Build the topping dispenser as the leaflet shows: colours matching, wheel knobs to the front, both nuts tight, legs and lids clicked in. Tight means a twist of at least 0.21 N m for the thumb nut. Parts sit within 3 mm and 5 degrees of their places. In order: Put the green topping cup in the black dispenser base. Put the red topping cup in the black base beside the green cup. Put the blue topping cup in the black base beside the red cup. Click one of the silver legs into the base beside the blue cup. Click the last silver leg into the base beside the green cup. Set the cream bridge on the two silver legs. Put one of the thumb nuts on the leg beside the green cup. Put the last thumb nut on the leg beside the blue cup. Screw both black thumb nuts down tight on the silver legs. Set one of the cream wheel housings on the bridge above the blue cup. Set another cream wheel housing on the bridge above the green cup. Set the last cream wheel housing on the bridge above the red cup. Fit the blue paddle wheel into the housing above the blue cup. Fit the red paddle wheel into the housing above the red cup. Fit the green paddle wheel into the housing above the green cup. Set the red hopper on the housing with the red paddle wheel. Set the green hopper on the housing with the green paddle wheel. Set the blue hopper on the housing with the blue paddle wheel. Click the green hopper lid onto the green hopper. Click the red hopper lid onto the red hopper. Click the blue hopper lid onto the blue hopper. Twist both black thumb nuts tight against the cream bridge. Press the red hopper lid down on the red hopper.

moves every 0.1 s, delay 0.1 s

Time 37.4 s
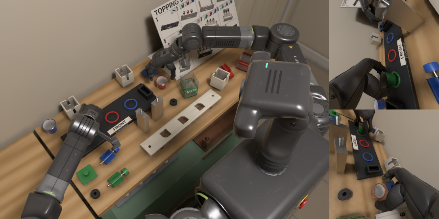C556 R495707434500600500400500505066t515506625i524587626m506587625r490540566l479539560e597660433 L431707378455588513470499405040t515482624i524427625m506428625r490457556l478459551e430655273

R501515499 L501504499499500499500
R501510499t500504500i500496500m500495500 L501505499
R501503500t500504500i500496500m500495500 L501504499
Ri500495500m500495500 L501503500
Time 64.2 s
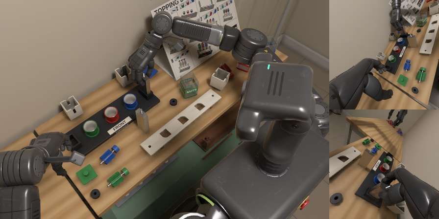C556 R479694420498600498426497432011t515533624i524559625m507559624r490543556l478541551e569660428 L431668328500600500512500401057t515489624i524418625m506417625r490460566l478461559e443651235

hold
R502510501
R502505501
R502500501e499497500
R502496501e499495500
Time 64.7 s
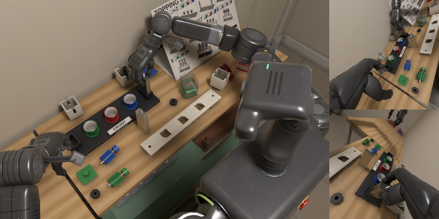C556 R479694421499600498426498432011t515533624i524559625m507559624r490543556l478541551e569660428 L431668328500600500512500401057t515489624i524418625m506417625r490460566l478461559e443651235

R502495500e500495500
Re500496500
hold
R502496500500500500500
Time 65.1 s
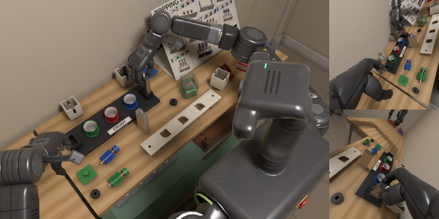C556 R479694421500600497427498432011t516533624i524559625m507559625r490543556l478541551e569659428 L431668328501600500512499401057t515489624i524418625m506417625r490460566l478461559e443651235

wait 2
Rt503527489i498487495m498487494 L505499503500503500500t500494500i500505500m500506500
Rt501500500i500499500m500499500 L508500507500506500500t500490500m500511500
Rt500499500i500501500m500501500 L515501515500511500500t500495500i500505500m500505500
Rt500499500i500502500m501501500 L521502523500515500500t500496500i500505500m500505500
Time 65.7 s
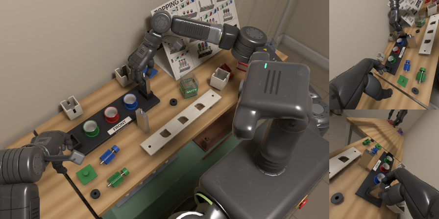C556 R479694421500600497426498432013t516532624i524560625m506560625r490543556l478541551e570659428 L432668329501600500509500400048t515485625i524421625m506422625r490460566l478461559e442650235

Rt500499499i500502499m500501499 L530503533500518500500t500497500i500504500
R501499500t500498499i500502499m500502499e499499500 L536505540500519500500t500501500i499500500m500501500e484489535
R501491500t500492500i499508500m500508499r500500503l500500502 L540506545500518500500t500495499i500502500m500503499r500500499l500500499e484487541
R501481500t499494501m500509500r500499503l500499503 L540506545500517501500t500498500m500501500r500500501l501500500e485487544
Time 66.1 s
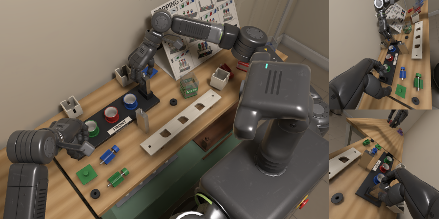C556 R479693421500600497426498432019t516529623i524563625m507563625r490543556l478541551e569658428 L443670343501600499484499401040t515481625i523425625m506426625r490460566l478461559e436646249

R502470500i500505501m499506501r500498507l501498506 L540506544500516500500t500497500i500501500m500502500r500499500e487490548
R502467499i500501500r500499504 L540507544501516500500t500494499i500503500m500503499r500499498l500499499e489491549
R504467500500502500500m499499500l500500503 L540507544501516500500t499500500i500501500m501500500r500499500l500500501e492495553
R508470501500505500500m500499500r500500502l500500502 L540507544501517500500m500499500r500500501l500500501e495496556
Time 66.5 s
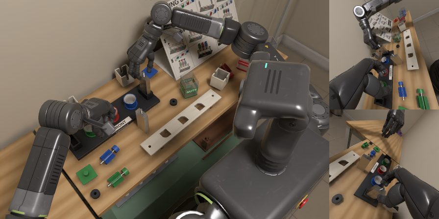C556 R479684421500600498426498432031t515524625i524570626m506570625r490541562l479539556e569653428 L456672358500600499466499406034t516477624i524427625m506429625r490459565l479461559e432643263

R520473504500511500500l500500502 L540508544500518500500e498498558
R533476507500517500500r500500502 L539509543500519500500t500502500e502499559
R547481510500520500500r500500502 L533509536500518500500
R556484512501521500500l500500501 L526508528501517500500
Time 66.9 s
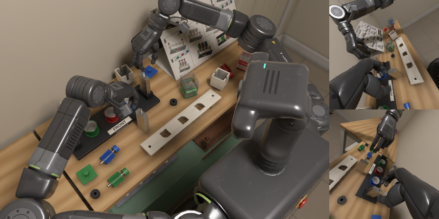C556 R485674422500600498418499442031t515524625i524569625m506569625r490541564l478539559e576648430 L470676375500600499445499417035t515478624i524428625m506428625r490460566l479461560e431642285

R560488512501520500500 L517507517501512500500
R561490512500519500500r500499501 L510506509501508500500
R561492512500518500500 L504503503501504500500
R561494512500517499500e564499490
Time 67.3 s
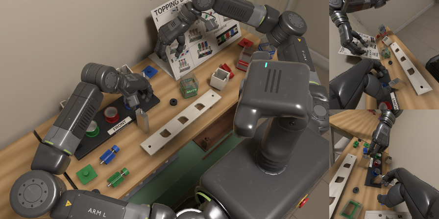C556 R506669427499600499406498466031t515524625i524569625m506569625r490541565l478539559e601648432 L478679383500600499431499427036t515479624i524428625m506428625r490459566l479461560e433644297

R561496513500517499500
R562497513500517499500
R561498513500519499500 L500500499
R559497512500520499500
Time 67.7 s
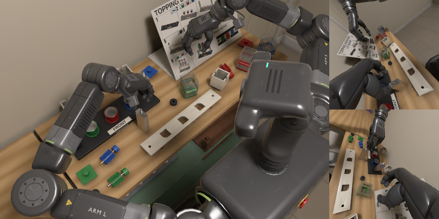C556 R529668432499600499401499488031t515524625i524569625m506569625r490540566l478539560e625648428 L478679383500600500430500429036t515479624i524428625m506428625r490459566l479461560e433644297

R550498510500520499500
R539498508501518499500
R525499504501514499500
R515499502500510499500
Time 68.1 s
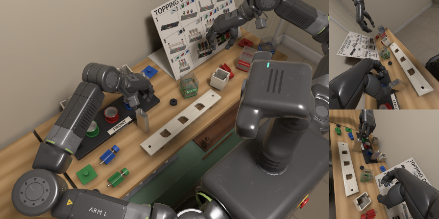C556 R549667437499600500401499513031t515524625i524569625m506569625r490540566l478539560e642650419 L479679384500600500430499429036t515479624i524428625m506428625r490460566l479461560e433644297

R507499500
hold
hold
hold
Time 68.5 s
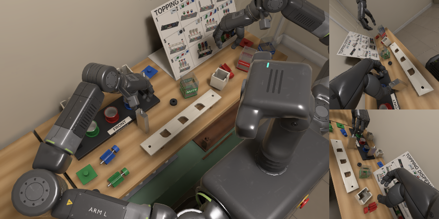C556 R553667438500600499402500522031t515524625i524569625m506569625r490540566l478539560e645651417 L478679384500600500430499428036t515479624i524428625m506428625r490459566l479461560e433644297

hold
hold
R499499498 L499499498
R498499497 L498499497
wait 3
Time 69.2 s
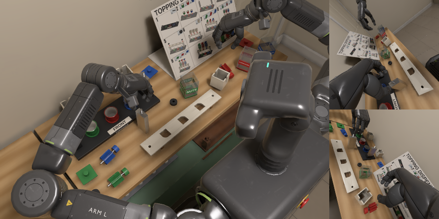C556 R553667438500600500402500522031t515524625i524569625m506569625r490540566l478539560e645651417 L478679383500600500430499428036t515479624i524428625m506428625r490460566l479461560e433645297

L501506497
L501514497500501499500
L500518497
L500517498
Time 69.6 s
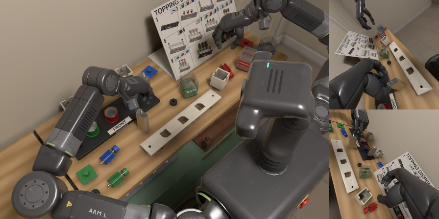C556 R553668438500600499402500522031t515524625i524569625m506569625r490540566l478539560e645651417 L478684383500600499429500429036t515479624i524428625m506428625r490459566l479461560e432647296

L500516498
L500515498
L500515498
L500514499e499504498
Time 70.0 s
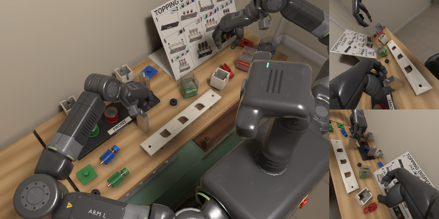C556 R553667438500600499402500522031t515524625i524569625m506569625r490540566l478539560e645651417 L478690383500600500429500429036t515479624i524428625m506428625r490459566l479461560e432650296

L500515499e500502500
L500514499t500498500i500502500m500502500e500503500
L500514498t500495500i500504500m500504500e500505500
L500513498i500504500m500504500e499507498
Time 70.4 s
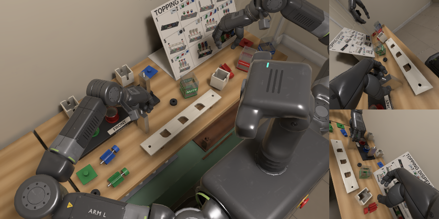C556 R553667438500600499402500522031t515524625i524569625m506569625r490540566l478539560e645651417 L478695383500600499429500429034t515478624i524429625m506429625r490460566l479461560e432651296

L500508498t500496500i500504500m500504500e500505500
Lt500497500i500504500m500504500
L500499499t500497500i500504500m500504500
Lt500497500i500504500m500504500
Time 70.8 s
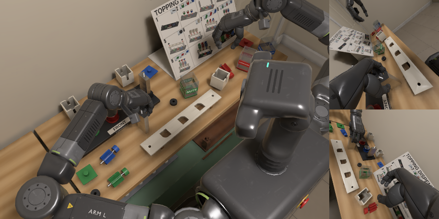C556 R553667438500600499402500522031t515524625i524569625m506569625r490540566l478539560e645651417 L478698383500600500429500429024t515473624i524434625m506434625r490460566l479461560e432653295

Lt500496500i500504500m500504500
Lt500496500i500504500m500504500
Lt500496500i500504500m500505500
Lt500501500i500505500m500505500
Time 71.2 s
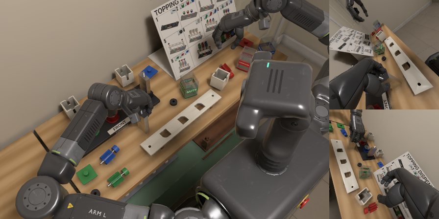C556 R553668438500600499402500522031t515524625i524569625m506569625r490540566l478539560e645651417 L478698383500600500429500429016t515470624i524439625m506439625r490460566l479461560e432653295

Lt502482494i498508497m500507496r500500498l500500498
Lt504464483i497516493m499515491r500500497
Lt507451470i496522489m499521487l501500497
L500494499t507454472i496523489r500500497
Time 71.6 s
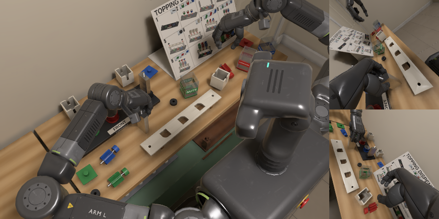C556 R553668438500600499402500522031t515524625i524569625m506569625r490540566l478539560e645651417 L478698383500600499429500429011t515467623i523440625m505440624r490460564l479461558e432653295

L500486498i496524488m500522487r500500497l501499497
L497476498i496525488
L491470496i493523489m499523487r500500497l500500498
L479468493t507455472r500500497l500500498
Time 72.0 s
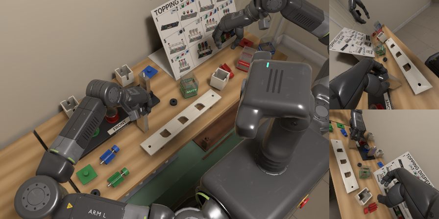C556 R553667438500600499402500522031t515524625i524569625m506569625r490540566l478539560e645651417 L478693382500600500429500429011t515467623i525441625m505440625r490460561l479460555e432652295

L465472489500501500500
L454476487500502500500i492522489r500499497l500499498
L448481485e498495483
L447485484
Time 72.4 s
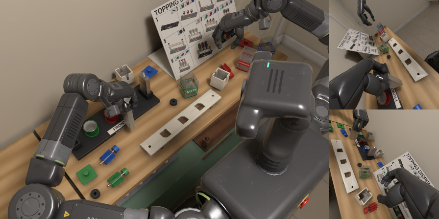C556 R553667438500600499402500522031t515524625i524569625m506569625r490540566l478539560e645651417 L464683379500600500428500430011t514467623i525441625m508440625r491459558l479460553e431649291

L446488484500501500500m497524486r499499499l500499499
L446492484
L447494484500502500500
L446496484t509455473i497524488r500499499l500499499
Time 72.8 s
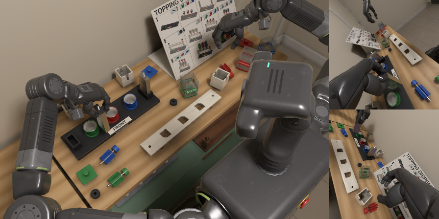C556 R553667437500600500402500522031t515524625i524569625m506569625r490540566l478539560e645650417 L441679372501600500427500431011t514466623i522440625m506440625r490458557l478459552e430649285

L446497484500502500500e500498501
L451501485e500497503
L457504487499502501500
L470509491
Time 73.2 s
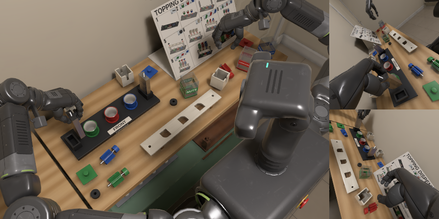C556 R553668437500600500402500522031t515524625i524569625m506569625r490540566l478539560e645651417 L422680367501600499426501433011t515466623i524440625m506440625r490457556l478458551e430649285

L484513495
L495513498
hold
hold
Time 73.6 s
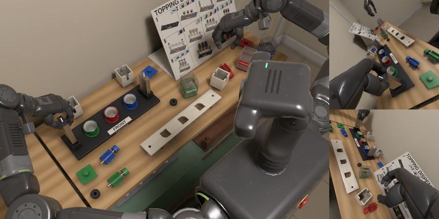C556 R553667437500600500402500522031t515524625i524569625m506569625r490540566l478539560e645651417 L418684366501600499425500433011t515466623i524440625m506440625r490457556l478458551e430651286

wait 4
L501499499
L501499500
hold
L501498500
hold
hold
L500501498502499499500
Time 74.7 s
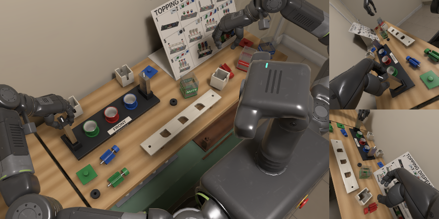C556 R553667437500600500402500522031t515524625i524569625m506569625r490540566l478539560e645651417 L418685366501600499425499433011t515466623i524440625m506440625r490457556l478458551e430651286

L499504497
L499506497502499499500
L500505499
L500504499
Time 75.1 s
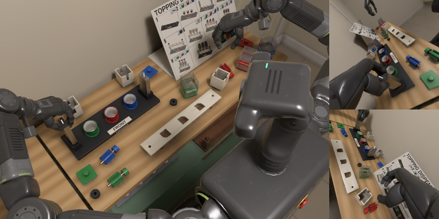C556 R553667437500600500402500522031t515524625i524569625m506569625r490540566l478539560e645651417 L418687366502600501426502433011t515466623i524440625m506440625r490457556l478458551e430653284

L501504499
L501502499
hold
hold
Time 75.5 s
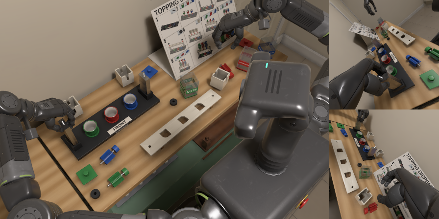C556 R553667437500600500402500522031t515524625i524569625m506569625r490540566l478539560e645651417 L418689366502600501426502433011t515466623i524440625m506440625r490457556l478458551e430653284

hold
L500504499
L500509499
L500513499
L501512499
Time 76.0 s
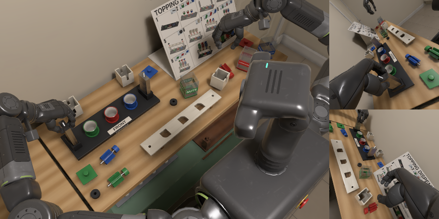C556 R553667437500600500402500522031t515524625i524569625m506569625r490540566l478539560e645651417 L418691366502600501426502433011t515466623i524440625m506440625r490457556l478458551e430654284

L501513499
L501513499
L500514499
L500518499e500504499
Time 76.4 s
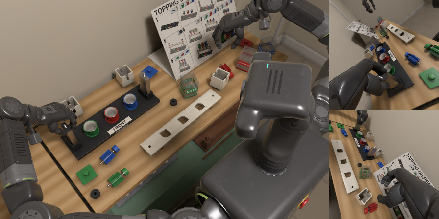C556 R553667437500600500402500522031t515524625i524569625m506569625r490540566l478539560e645651417 L418694366501600502426502433011t515467623i524441625m506440625r490457556l478458551e430656283

L500518499
hold
hold
R498499501 L499511499
L499505499t507454472i496523489m499522488
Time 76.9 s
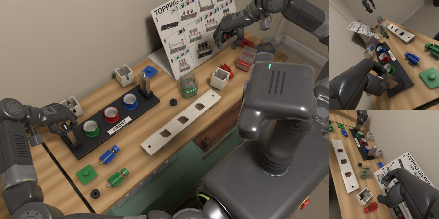C556 R553667437500600500402500522031t515524625i524569625m506569625r490540566l478539560e645651417 L418695366501600503426503432011t515467624i524441624m506441624r490457556l478458551e430656283

L499500499
L499496499
L499495500
hold
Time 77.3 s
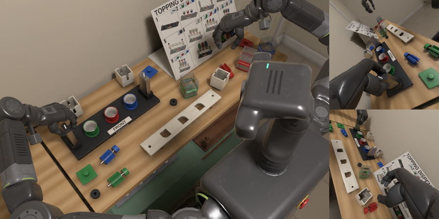C556 R553667437500600500402500522031t515524625i524569625m506569625r490540566l478539560e645651417 L418694365502600501426502433011t515467623i521441624m505441624r490457556l478458551e430656284

hold
R498499495500503500500t500498500i500503500m500503500 Lt505463482i499518492m500517491
R493500489500507500500t500492500i500508500m500508500 Lt501487496i500506498m500506498
R484501478501511500500t500487500i500513500m500513500 Lt500501500i500499500m499500500
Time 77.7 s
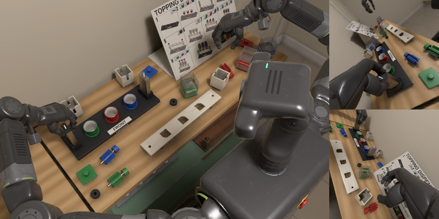C556 R552667436500600499403500526036t515522625i524572625m506572625r490540566l478539560e645651417 L418694366502600501426502433012t515468624i522441625m507441624r490457556l478458551e430656284

R476503468501513500500t500483500i500517500m500517500 Lm499499500
R469506460500514500500t500485500i500515500m500515500e476490515 L500497499t499501499i499498500m499498500
R466509456500514500500e469489518 L500497499t500501499i499498500m500498499
R465512454500513500500e462488520 L500491499t500506500i500494500m499494500r500501501l500501501
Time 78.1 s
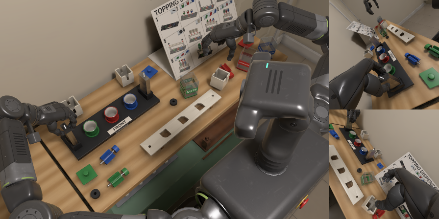C556 R543669425500600500408500540069t515505625i524589625m506589626r490540566l478539560e640649420 L418693366502600501426502433017t515470624i521438625m506438625r490457556l478458551e430655284

R466514454500512500500e454487520 L501482499t500507500i501492500m500492500r500503503l500500503
R467517456500512501500 L501473499t500505501i502494501m501494501r500502506l500501504
R467522457500512501500 L502468499i502496501m501496501l501502506
R469528460499512500500 L502470497500498500500t500506500i501493500m501493500r500500503l501502503
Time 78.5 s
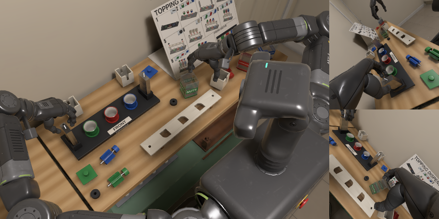C556 R530675408500600501416500554074t515502625i524591625m506591626r490540566l478539560e623644428 L417686366502600501426502433030t515477624i523431625m506431625r490460560l478459554e430653284

R471532462499512500500 L503474495500496500500t500506500i501493500m500493500r500500502l500501502
R475539466500512500500 L507484487500491500500r500500502l500500502
R479543471500512501500 L513495478500485500500r500500502e499498461
R485545479500511500500e452518500 L519506465500481500500r500500502e502503441
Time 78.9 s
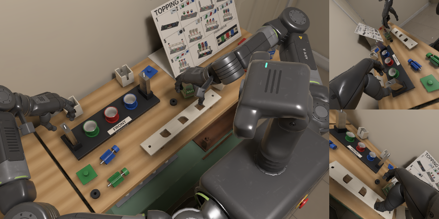C556 R519689395501600500425500566074t515502625i524591625m506591626r490540566l478539560e598644432 L419678363502600501432502427043t515482624i524424626m506424625r490460563l478460558e430650282

R491542485500509500500e465520498 L524514457500480500500r500500502e506506432
R496534493e481519499 L526519454500481500500r500500502l501501501
R499526497e492517500 L528523454499482500500
R501514500e498509500 L528526455499483500500
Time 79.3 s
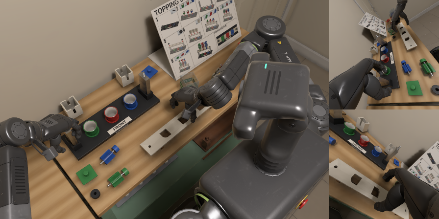C556 R515704389501600500432500574074t515502625i524591625m506592626r490540566l478539560e583651432 L427684347501600501453502412044t515483624i524424626m506424625r490460566l479461559e433652258

L527528455499483500500
R501500500500500501500 L526531455500482500500
L524532459500482500500
L520532466500482500500
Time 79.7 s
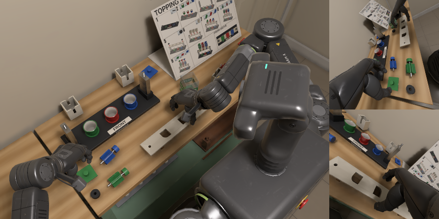C556 R515706389500600500432500573074t515502625i524591625m506591626r490540566l478539560e583653432 L437696330500600501474501403044t515483624i524424626m506424625r490460566l479461560e442655235

L515528475499484500500
L510523484499488500500
L506517492499493500500
L503510497500497500500
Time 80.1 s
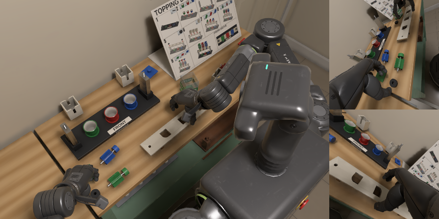C556 R515706389500600500432500574074t515502625i524591625m506591626r490540566l478539560e583654432 L442707321500600500494500400044t515483624i524424626m506424625r490460566l479461560e453655221

hold
hold
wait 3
R502500502 L500499502
hold
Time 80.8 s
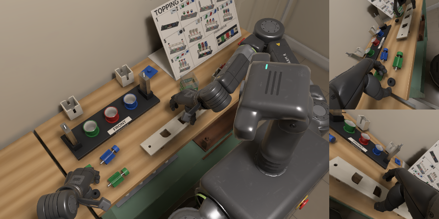C556 R515706389500600500432500573074t515502625i524591625m506591626r490540566l478539560e583654432 L442708321500600501495501400044t515483624i524424626m506424625r490460566l479461560e454655221

hold
hold
R501506501
R501513502
R502518502
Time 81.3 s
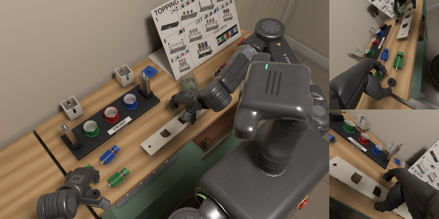C556 R515708390500600500432500573074t515502625i524591625m506592626r490540566l478539560e584655432 L442708321500600501495501400044t515483624i524424626m506424625r490460566l479461560e453655221

R501517501t500501500i500497500m500497500
R501515500t500504500i500495500m500495500
R501513500i500495500
R501508500i500495500m500495500 L501499500
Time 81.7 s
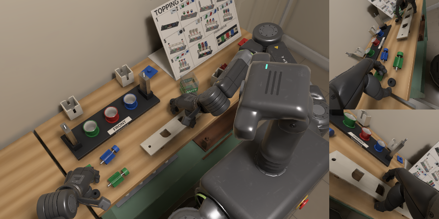C556 R515714390500600500432500573071t515503625i524589625m506589626r490540566l478539560e584659432 L442708321500600501495501400044t515483624i524424626m506424625r490460566l479461560e453655221

Rt500503500i500495500m500495500
Rt500503500i500495500m500495500
Rt500503500i500495500m500495500
Rt500504500i500495500m500495500
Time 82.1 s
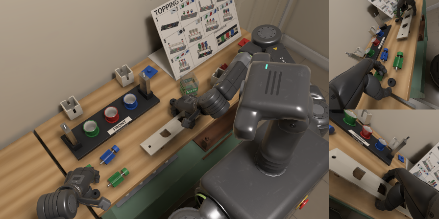C556 R515716390500600500432500574060t515508625i524582625m506583626r490540566l478539560e584660432 L442708321500600501495501400044t515483624i524424626m506424625r490460566l479461560e453655221

Ri500495500m500495500
Rt500499500i500499500m500494500
Rt501512499i500495499m500494498r500500499l501500499
Rt502527496i499489498m500489496r500500497l501500497
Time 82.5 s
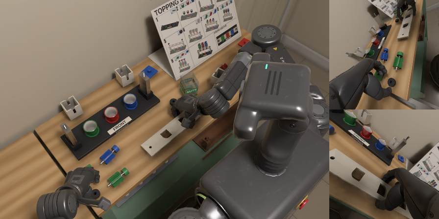C556 R515716390500600500432500574056t515508625i524579625m506578626r490540566l478539560e584660432 L442708321500600501495501400044t515483624i524424626m506424625r490460566l479461560e453655221

Rt503539492i498483497m499485495
Rt502537492r500500497
R501494500t502538491i498481497m499481495r500500497l500500498
R501485501i499480496l500500498
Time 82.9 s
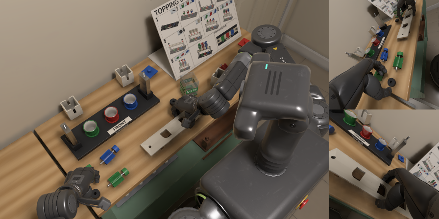C556 R515716390500600500432500573052t515511624i523578625m506578625r490540562l479540557e584660432 L442708321500600501495501400044t515483624i524424626m506424625r490460566l479461560e453655221

R500473501r500500497l501501498e500480500
R498463501r500500497l501501498
R492454500
R485448501r500501498l500500498
